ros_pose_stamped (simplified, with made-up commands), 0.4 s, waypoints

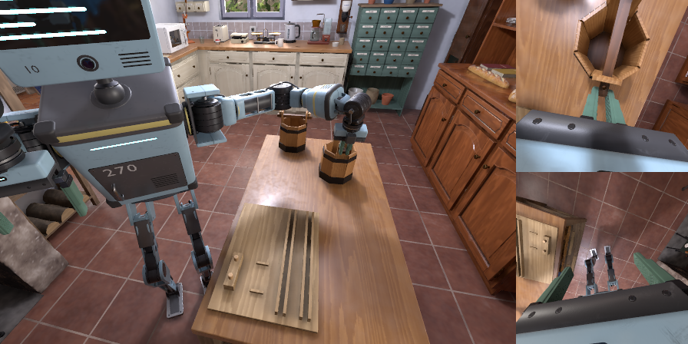R 417 -113 1184, 0 0 -100, 0 -100 0, 110. L 180 751 983, -16 9 -98, 48 88 0, 14. Base. Camera 836 159 1510, -75 26 -61, 34 94 -2
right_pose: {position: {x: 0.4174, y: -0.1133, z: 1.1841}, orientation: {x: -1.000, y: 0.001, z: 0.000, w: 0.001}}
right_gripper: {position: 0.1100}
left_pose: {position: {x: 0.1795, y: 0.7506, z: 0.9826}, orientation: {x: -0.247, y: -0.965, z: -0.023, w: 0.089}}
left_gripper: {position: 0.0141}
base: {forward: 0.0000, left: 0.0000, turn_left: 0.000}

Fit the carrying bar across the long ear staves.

right_pose: {position: {x: 0.4171, y: -0.1131, z: 1.1841}, orientation: {x: -1.000, y: 0.001, z: 0.000, w: 0.001}}
left_pose: {position: {x: 0.1813, y: 0.7501, z: 0.9816}, orientation: {x: -0.246, y: -0.965, z: -0.023, w: 0.090}}
left_gripper: {position: 0.0000}
